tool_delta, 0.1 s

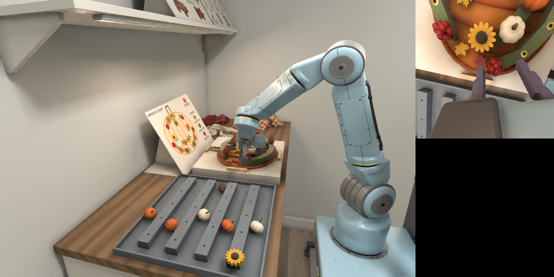R 124 407 945, -1 87 50, 100 -4 8, 50. Base. Camera 1363, -1 34 94, 100 4 0

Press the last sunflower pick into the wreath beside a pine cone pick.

R491493471499499502500 B500500500
